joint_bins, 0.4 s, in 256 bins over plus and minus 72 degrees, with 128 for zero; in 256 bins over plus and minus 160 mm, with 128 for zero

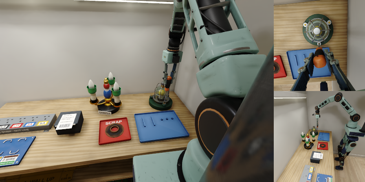R joints 0 45 -19 79 16 59 -32, 603 -116 230, 0 0 -100, 19 -98 0, 31. Torso joints 456. Base. Camera -87 187 580, 85 -13 -51, -14 -99 2

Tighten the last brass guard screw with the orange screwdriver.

115 132 107 129 146 132 207 1 128 128 128 128
